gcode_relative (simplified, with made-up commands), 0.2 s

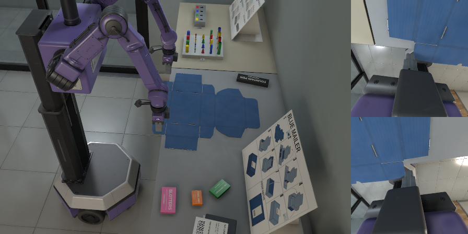R 420 -198 60, 0 0 -100, 5 -100 0, 0. L 426 214 60, -1 0 -100, -8 -100 0, 0. Base. Camera 552 -1223 1175, -4 70 -71, 100 7 2

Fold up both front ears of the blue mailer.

T1 G91 G1 X-0.4 Y0.1 Z-0.2 A0.0 B0.0 C0.0 S0.5
T2 G91 G1 X0.4 Y0.3 Z-0.3
